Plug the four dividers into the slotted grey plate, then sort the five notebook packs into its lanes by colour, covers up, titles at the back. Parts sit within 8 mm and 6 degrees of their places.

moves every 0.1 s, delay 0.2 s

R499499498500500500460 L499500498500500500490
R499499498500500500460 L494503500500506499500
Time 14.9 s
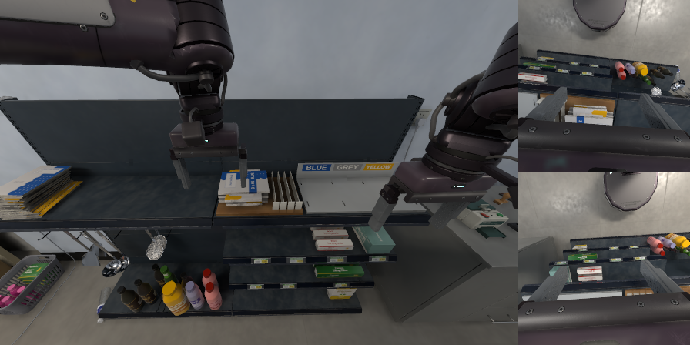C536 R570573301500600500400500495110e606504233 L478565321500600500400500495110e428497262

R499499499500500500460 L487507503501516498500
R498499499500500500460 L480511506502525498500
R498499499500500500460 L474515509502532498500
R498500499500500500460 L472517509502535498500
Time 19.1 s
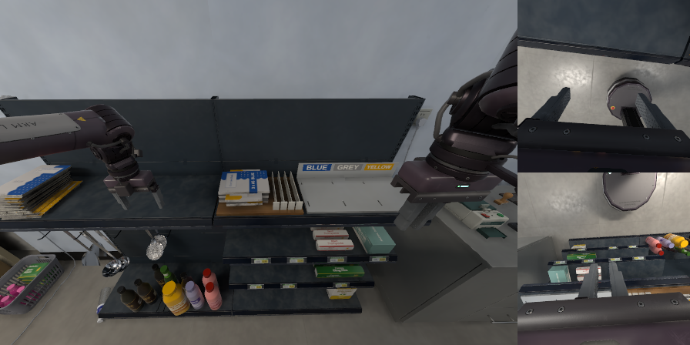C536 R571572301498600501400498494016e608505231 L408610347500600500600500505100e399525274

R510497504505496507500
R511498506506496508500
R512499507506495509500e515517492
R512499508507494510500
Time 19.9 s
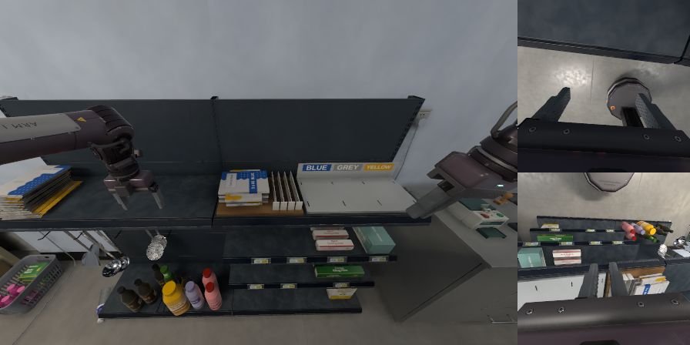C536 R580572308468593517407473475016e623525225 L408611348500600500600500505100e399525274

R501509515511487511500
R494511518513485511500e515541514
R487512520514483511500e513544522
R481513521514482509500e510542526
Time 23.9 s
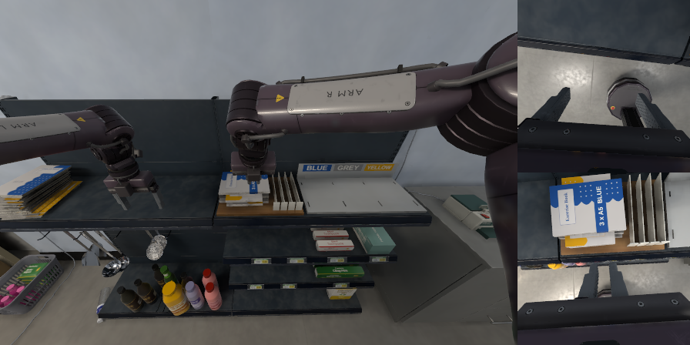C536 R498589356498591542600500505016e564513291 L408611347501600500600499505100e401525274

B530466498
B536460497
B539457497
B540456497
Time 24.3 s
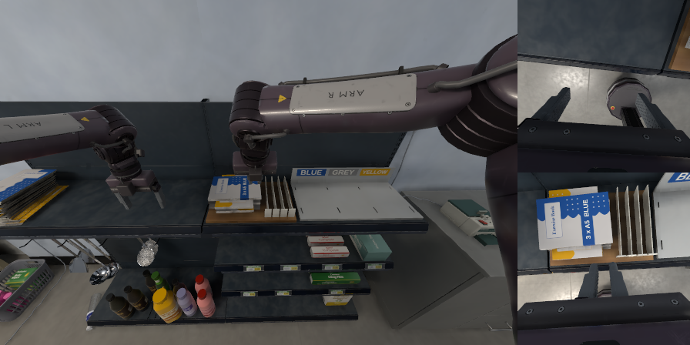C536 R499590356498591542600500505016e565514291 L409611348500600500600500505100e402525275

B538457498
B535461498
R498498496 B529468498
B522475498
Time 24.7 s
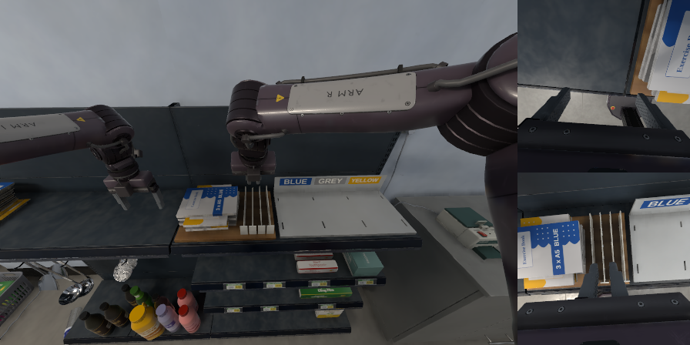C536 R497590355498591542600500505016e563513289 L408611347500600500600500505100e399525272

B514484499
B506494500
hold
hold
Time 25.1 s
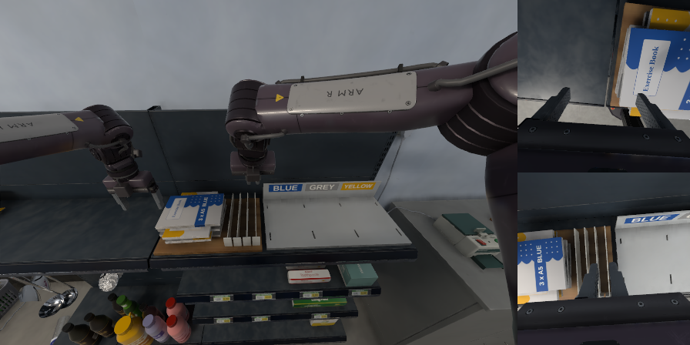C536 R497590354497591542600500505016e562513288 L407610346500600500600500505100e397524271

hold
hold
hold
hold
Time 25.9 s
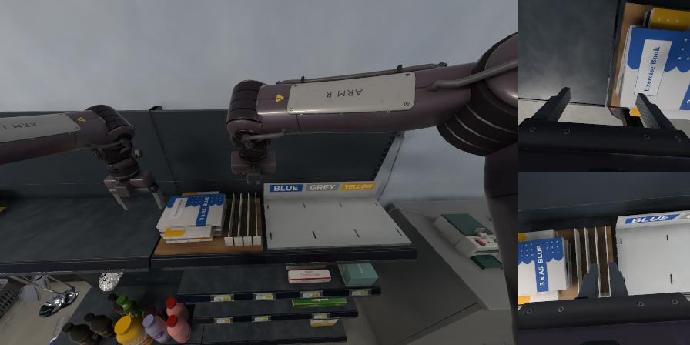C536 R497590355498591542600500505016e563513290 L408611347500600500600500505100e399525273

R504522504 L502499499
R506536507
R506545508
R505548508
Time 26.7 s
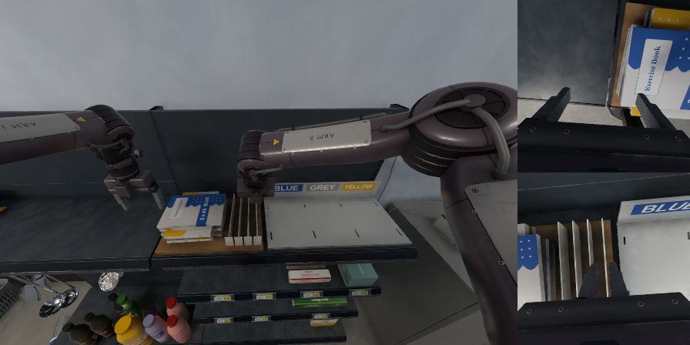C536 R499618361499591542600500504016e561527299 L408611347500600500600500505100e399525273

hold
R502499499
hold
hold
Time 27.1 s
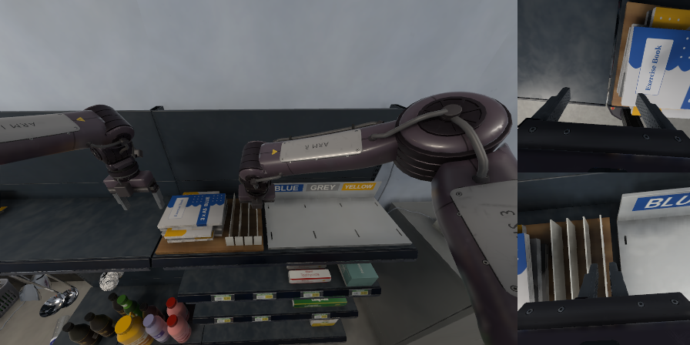C536 R500622361499590543600500504016e561528300 L408611347500600500600500505100e400525273

hold
hold
R502498499
hold
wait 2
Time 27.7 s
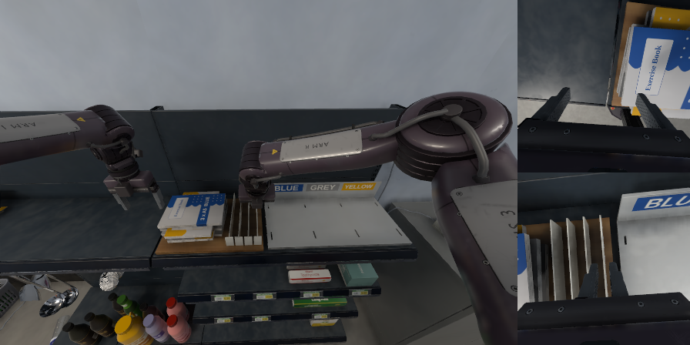C536 R500621362499590543600500504016e562528300 L408611347500600500600500505100e400525273

R501508500
R501517501499500500500
R502520500
R502519499
R501518499
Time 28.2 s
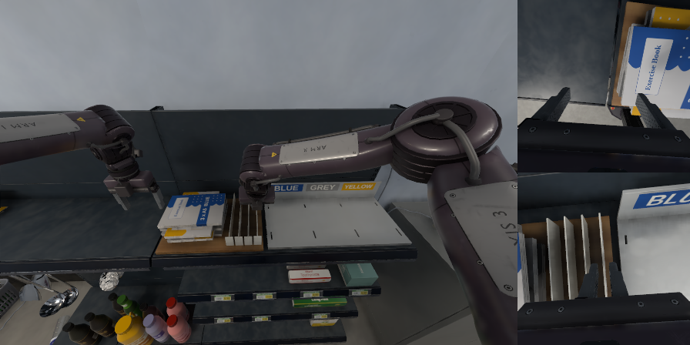C536 R500626362499591542600500504016e561532301 L408611347500600500600500505100e400525273

R501515499
R501508498
R501502498
hold
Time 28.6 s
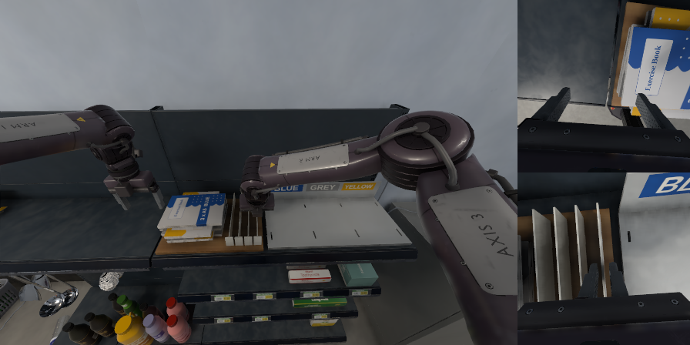C536 R500634362499591542600500504016e560535303 L408611347500600500600500505100e400525273

R501499499500500501484
hold
hold
hold
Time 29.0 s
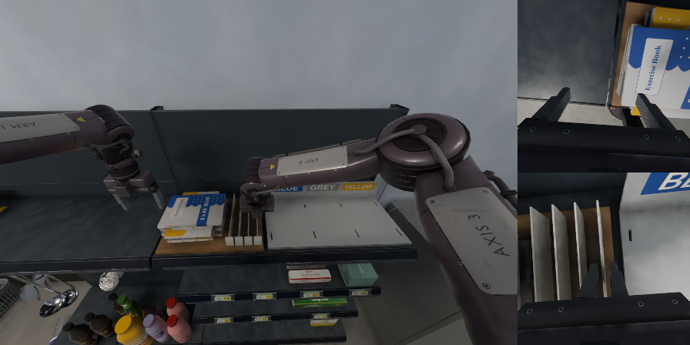C536 R500634362498591542600500504016e560535303 L408611347500600500600500505100e400525273

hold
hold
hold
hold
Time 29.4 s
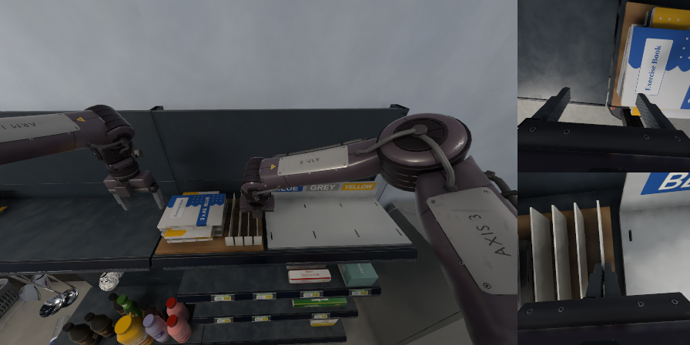C536 R500634362498591542600500504002e560535303 L408611347500600500600500505100e400525273

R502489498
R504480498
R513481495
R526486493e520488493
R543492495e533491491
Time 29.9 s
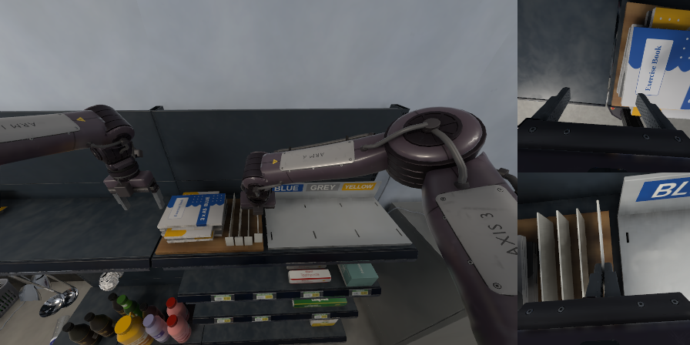C536 R502628361498591542600500504003e564532301 L408611347500600500600500505100e400525273

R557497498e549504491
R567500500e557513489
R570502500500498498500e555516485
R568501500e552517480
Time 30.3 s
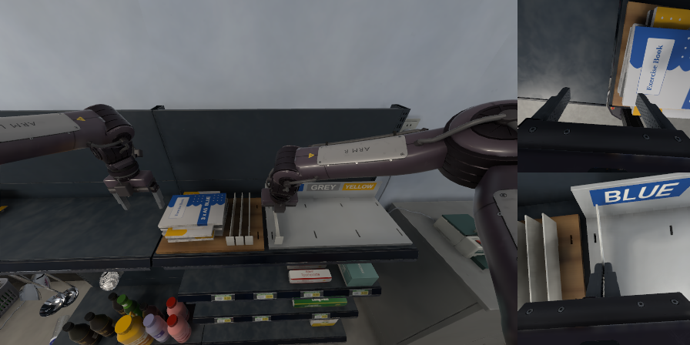C536 R525626361498591542600501504002e585532296 L408611347501600500600500505100e400525273

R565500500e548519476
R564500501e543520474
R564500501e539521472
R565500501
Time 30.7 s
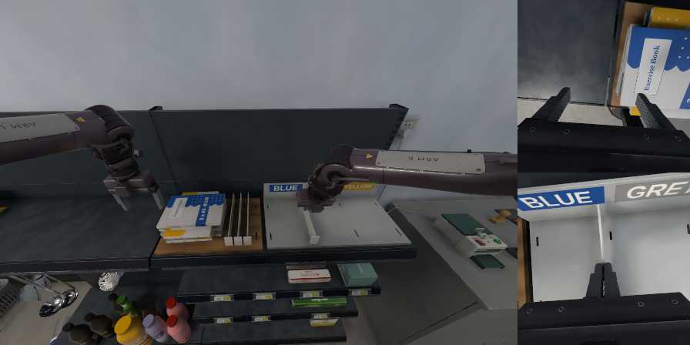C536 R549626361497591541600501505002e602537288 L408611347500600500600500505100e399525273

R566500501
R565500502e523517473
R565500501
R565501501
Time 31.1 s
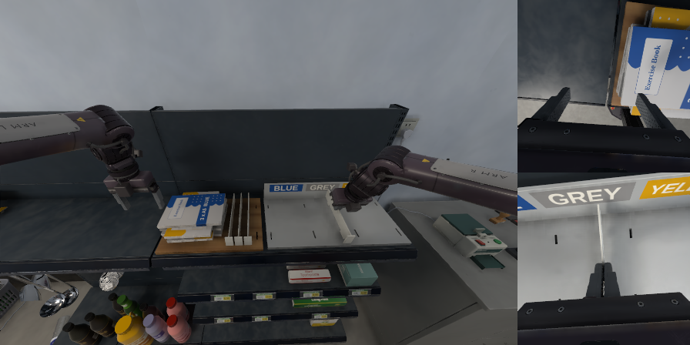C536 R578626363498591541600501505002e618545274 L408611347500600500600500505100e399525273

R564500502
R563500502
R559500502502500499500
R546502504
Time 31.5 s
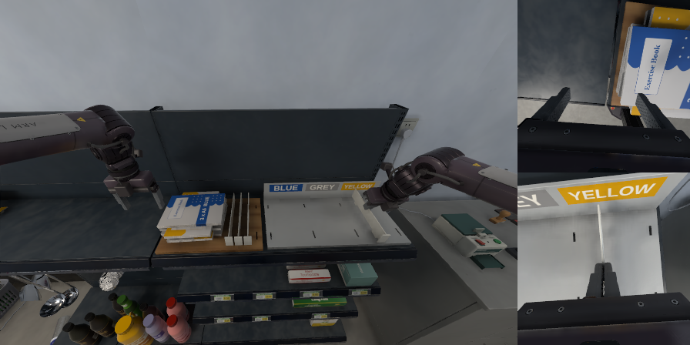C536 R611627364497591541600501505002e626552262 L408611347500600500600500505100e399525273

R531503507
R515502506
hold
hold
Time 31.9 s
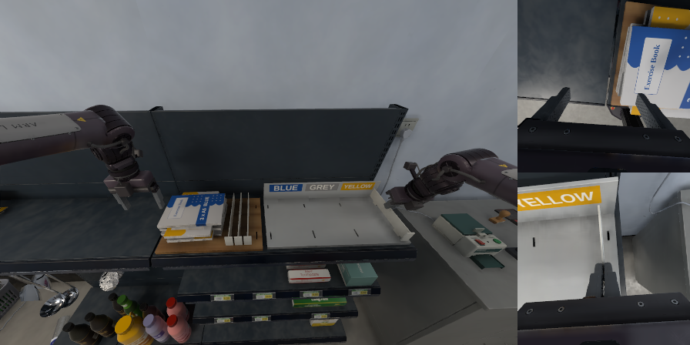C536 R626627366498591541600500504002e626552263 L408611347500600500600500505100e399525274

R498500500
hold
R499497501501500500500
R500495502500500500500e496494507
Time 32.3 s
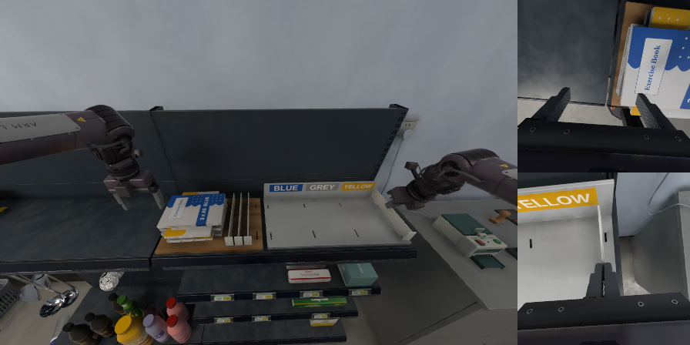C536 R626627366498591542600500504002e626553263 L408611347500600500600500505100e399525273

R501497503498500500500
R502500504497500499500
R500503502498500499500
R499505500
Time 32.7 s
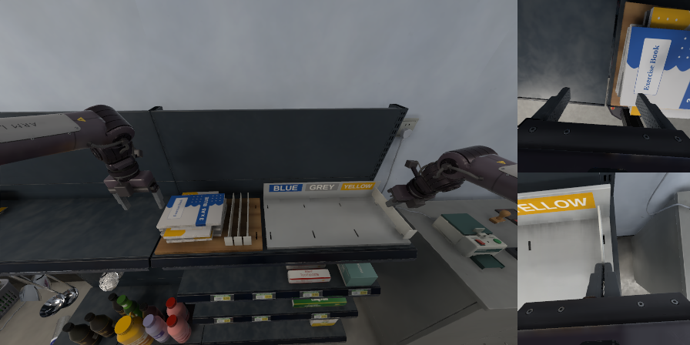C536 R627627367498592539600500504002e624551266 L408611347500600500600500505100e399525273

R499506498
R499507499
R499507500 L500500499
R499505500
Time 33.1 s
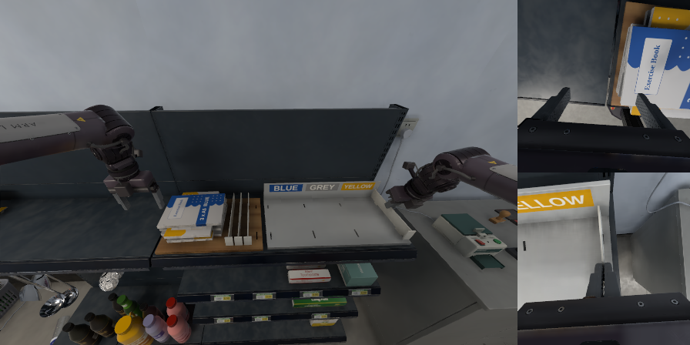C536 R627630368499592539600499504002e624551267 L408611347500600500600500505100e399525273

hold
R499504499
hold
hold
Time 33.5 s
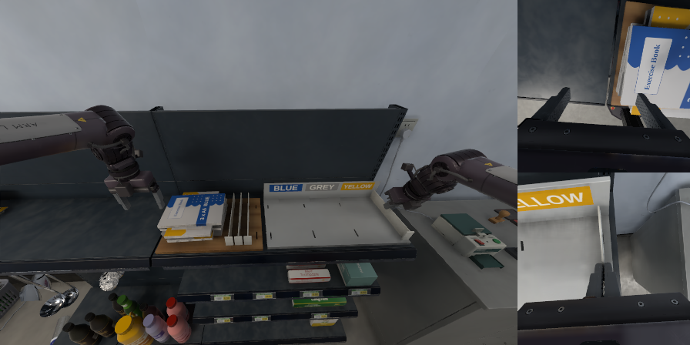C536 R628631368499592539600499504002e624552268 L408611348500600500600500505100e399525274

R500500499
hold
hold
hold
R499499499
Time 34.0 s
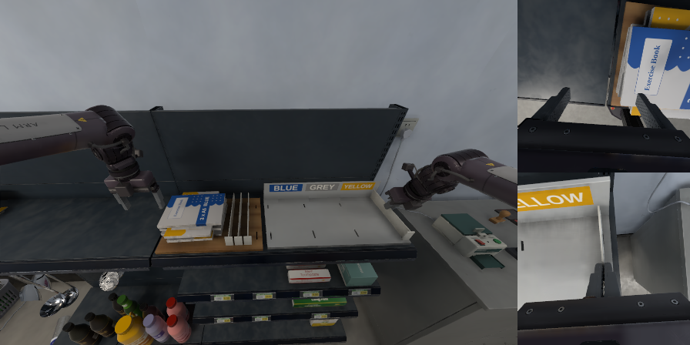C536 R627630368499592539600500504002e624552267 L408611348500600500600500505100e399525274

hold
hold
hold
R499499499500500500514
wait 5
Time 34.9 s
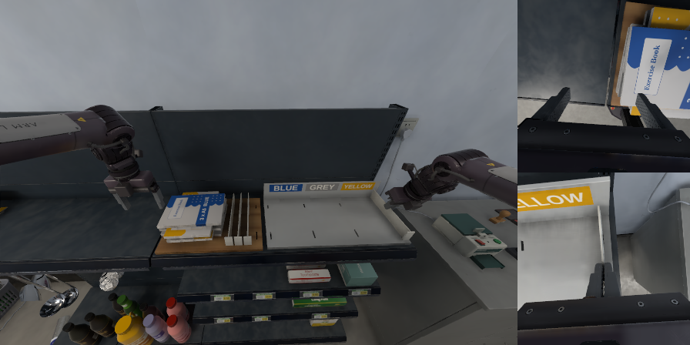C536 R627630368499592539600500504007e624552267 L408611347500600500600500505100e399525273

hold
hold
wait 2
R498499498
hold
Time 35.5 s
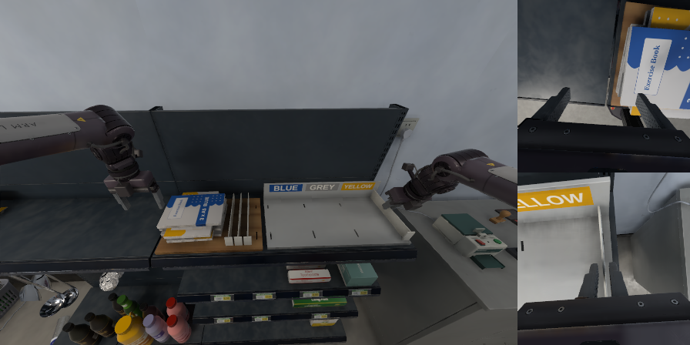C536 R627631368499592539600500504016e624552266 L408611347500600500600500505100e399525273

R498498498
hold
R499499498
hold
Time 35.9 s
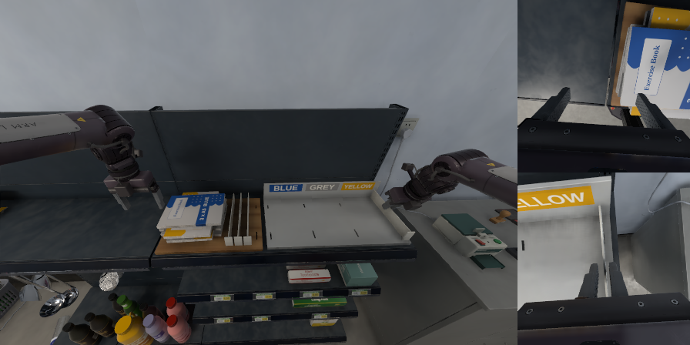C536 R627630367499592539600500504016e624552266 L408611347500600500600500505100e399525273

R499494499
R499484499
R496475499
R490470498
R476475498
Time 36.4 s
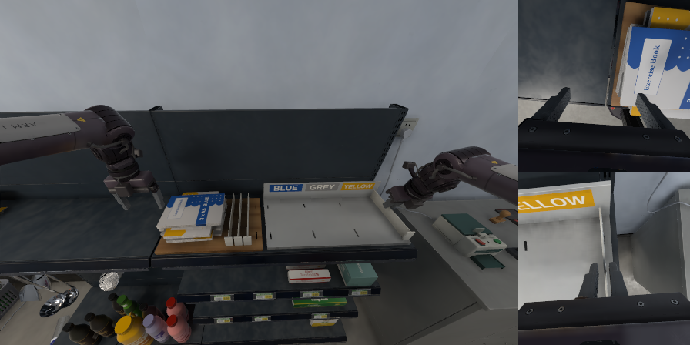C536 R627626367499592539600500504016e624550265 L408611347500600500600500505100e399525273

R456487497
R442497496
R436500496e492493512
R434500497501500500500e489492517
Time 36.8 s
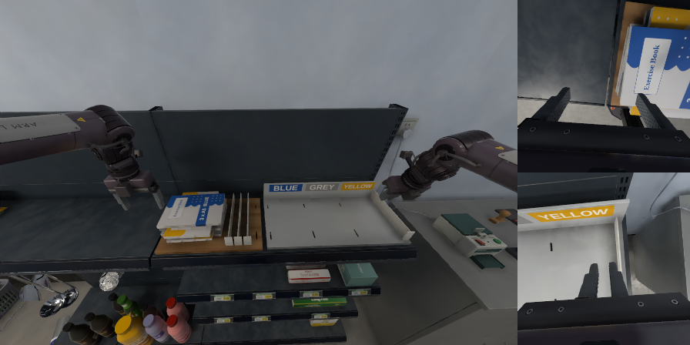C536 R613618367499592539600500504016e623548266 L408611347500600500600500505100e399525273

R434500496e486493521
R435502495e483492524
R436501496e479492527
R436501496501500501500e475492529
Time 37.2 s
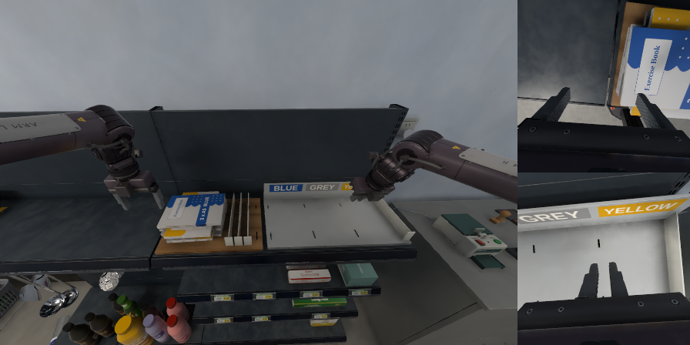C536 R588619366499592540600499504016e620546271 L408611347500600500600500505100e399525273

R436501496e471492530
R436501496e466493532
R435501496e461494532
R436500496501500500500e457494530
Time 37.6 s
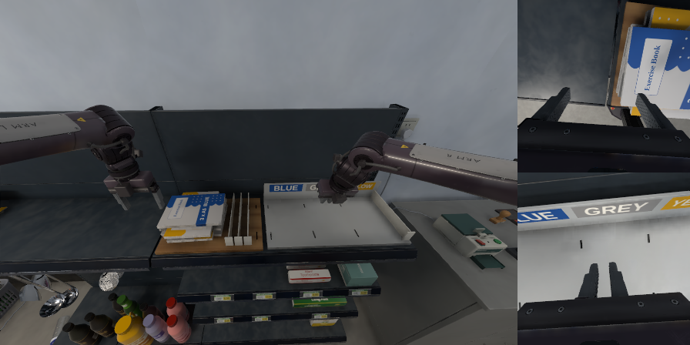C536 R556620364499591541600500504016e606541286 L408611347500600500600500505100e399525273

R436501496
R436501496
R437501496
R438500496501500500500
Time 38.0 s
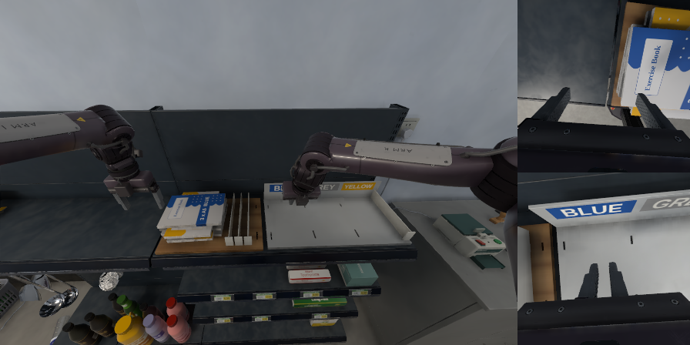C536 R527620363499591541600499504016e587539298 L408611347500600500600500505100e399525273

R442501495
R450500496501499501500
R464500497e465502504
R480500498
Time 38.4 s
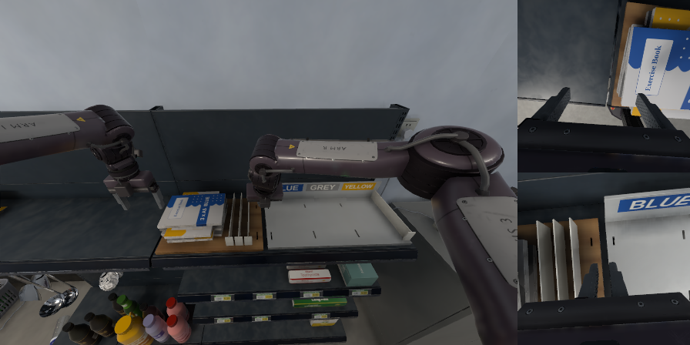C536 R503621361499591542600499504016e569540303 L408611347500600500600500505100e400525273

R494499499
R501499499
hold
hold
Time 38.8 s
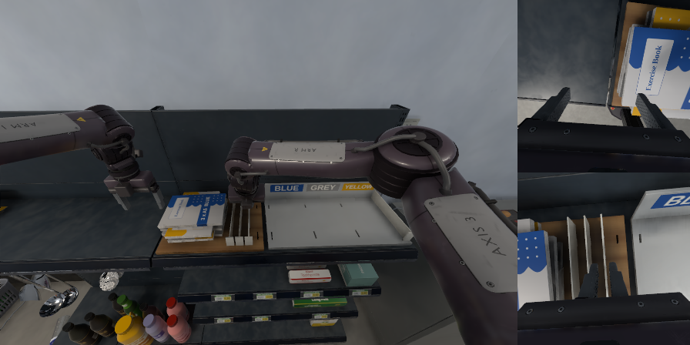C536 R492622361498591542600500504016e560540304 L408611347500600500600500505100e400525273

hold
hold
R502499499
hold
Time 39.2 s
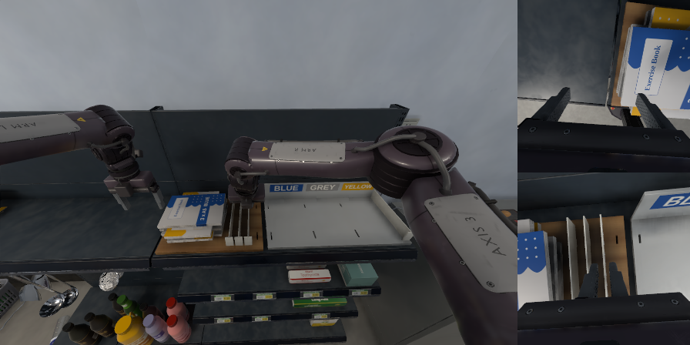C536 R492621361498591542600500505016e559540304 L408611347500600500600500505100e400525273

hold
hold
hold
R501508500501501500500
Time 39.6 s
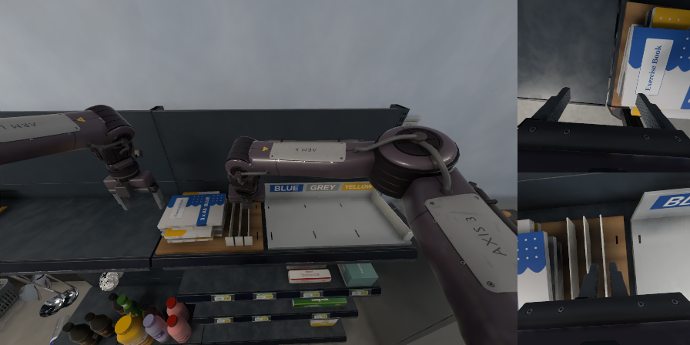C536 R492621361498591542600500505016e560540304 L408611347500600500600500505100e400525273

R501517501
R501520500
R502520500
R502518499
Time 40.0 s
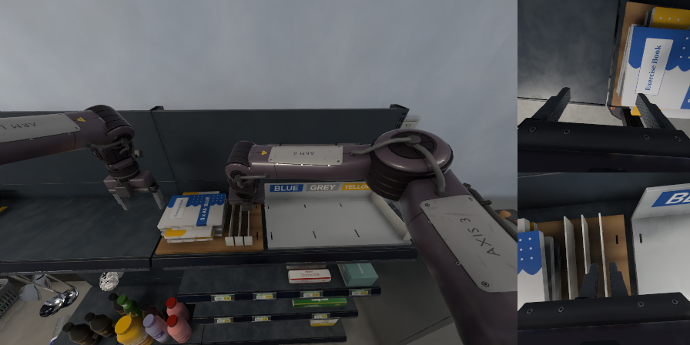C536 R492626362499590543600500504016e559544305 L408611347500600500600500505100e400525273

R502515498
R502508499
R501503498
hold
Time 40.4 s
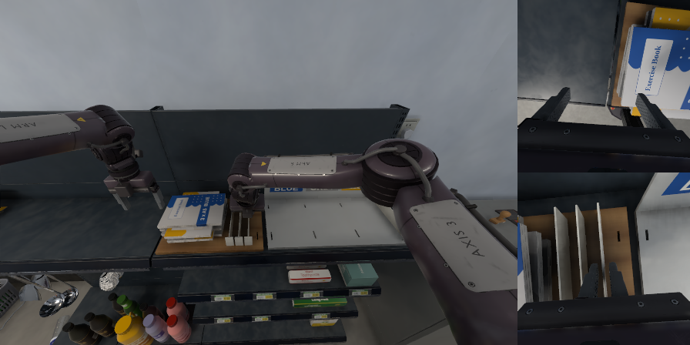C536 R492634362499590543600500504016e558547306 L408611347500600500600500505100e400525273

R501499499500500500484
hold
hold
hold
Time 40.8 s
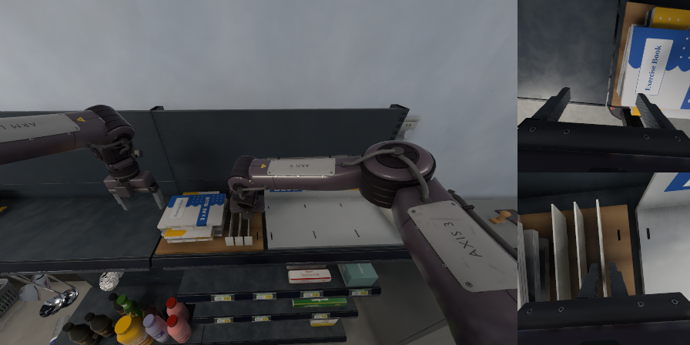C536 R492634362499590543600500504016e558547306 L408611347500600500600500505100e400525273

hold
hold
hold
hold
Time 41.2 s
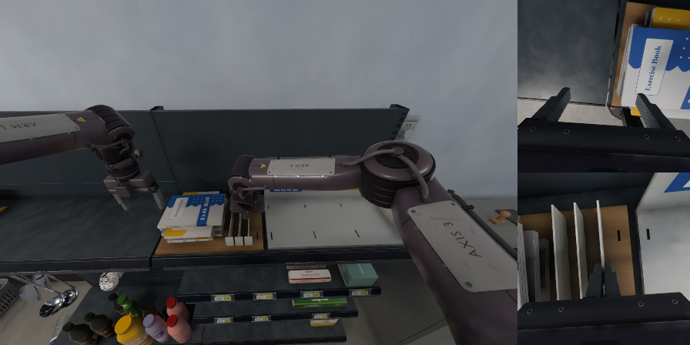C536 R492634362499590543600500504002e558547306 L408611347500600500600500505100e400525273

hold
hold
R502499498
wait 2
R502489499
R504480498
R513480495
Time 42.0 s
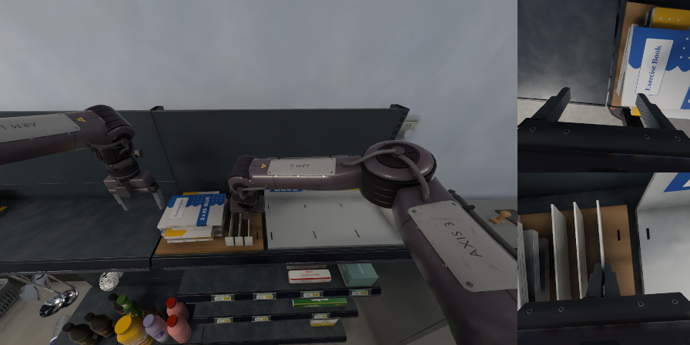C536 R492634362499590543600500504002e559546306 L408611347500600500600500505100e400525273

R524486493
R541492494e536492494
R556497497
R563500500
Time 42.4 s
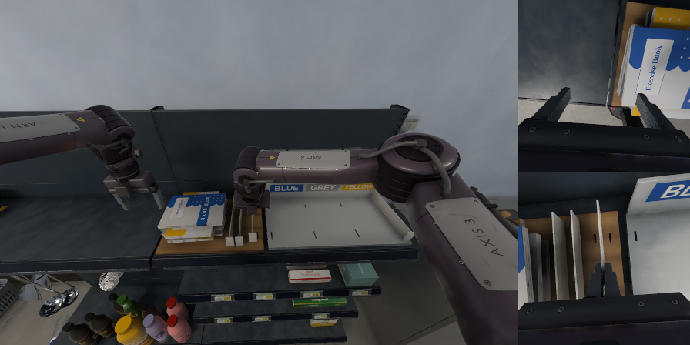C536 R498627361499590543600500504002e565543305 L408611347500600500600500505100e400525273

R565501500
R564500500
R564500500e545501475
R564500500
